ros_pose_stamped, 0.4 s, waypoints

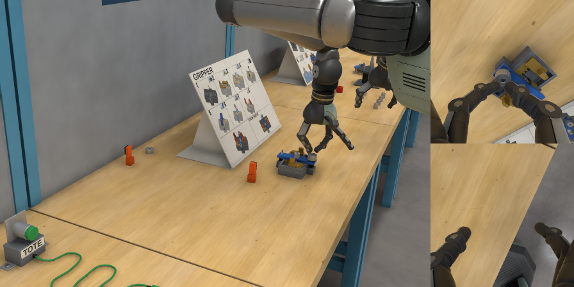R 501 -248 144, 35 -18 -92, -44 -90 0, 89, tips 0 -54 146, 23 103 129, 0 53 147, -23 102 129. L 400 74 81, 12 -4 -99, 30 95 0, 5, tips 0 12 145, 23 -102 130, 0 -10 146, -23 -103 129. Base. Camera -632 969 619, 81 -45 -37, -47 -88 4
right_pose: {position: {x: 0.5015, y: -0.2481, z: 0.1436}, orientation: {x: 0.955, y: -0.223, z: 0.192, w: 0.047}}
right_gripper: {position: 0.0889}
right_thumb: {thumb_x: 0.0000, thumb_y: -0.0539, thumb_z: 0.1455}
right_index: {index_x: 0.0230, index_y: 0.1028, index_z: 0.1290}
right_middle: {middle_x: 0.0000, middle_y: 0.0528, middle_z: 0.1468}
right_ring: {ring_x: -0.0230, ring_y: 0.1025, ring_z: 0.1291}
left_pose: {position: {x: 0.3997, y: 0.0742, z: 0.0811}, orientation: {x: 0.153, y: 0.986, z: -0.011, w: 0.063}}
left_gripper: {position: 0.0047}
left_thumb: {thumb_x: 0.0000, thumb_y: 0.0122, thumb_z: 0.1448}
left_index: {index_x: 0.0230, index_y: -0.1016, index_z: 0.1300}
left_middle: {middle_x: 0.0000, middle_y: -0.0103, middle_z: 0.1464}
left_ring: {ring_x: -0.0230, ring_y: -0.1030, ring_z: 0.1289}
base: {forward: 0.0000, left: 0.0000, turn_left: 0.000}

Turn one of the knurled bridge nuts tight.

right_pose: {position: {x: 0.5015, y: -0.2481, z: 0.1441}, orientation: {x: 0.954, y: -0.223, z: 0.193, w: 0.047}}
right_gripper: {position: 0.0892}
right_thumb: {thumb_x: 0.0000, thumb_y: -0.0536, thumb_z: 0.1454}
right_index: {index_x: 0.0230, index_y: 0.1022, index_z: 0.1289}
right_middle: {middle_x: 0.0000, middle_y: 0.0531, middle_z: 0.1468}
right_ring: {ring_x: -0.0230, ring_y: 0.1027, ring_z: 0.1292}
left_pose: {position: {x: 0.4017, y: 0.0723, z: 0.0817}, orientation: {x: -0.250, y: 0.968, z: -0.010, w: 0.028}}
left_gripper: {position: 0.0055}
left_thumb: {thumb_x: 0.0000, thumb_y: 0.0126, thumb_z: 0.1450}
left_index: {index_x: 0.0230, index_y: -0.1031, index_z: 0.1285}
left_middle: {middle_x: 0.0000, middle_y: -0.0109, middle_z: 0.1467}
left_ring: {ring_x: -0.0230, ring_y: -0.1030, ring_z: 0.1291}
base: {forward: 0.0000, left: 0.0001, turn_left: 0.000}
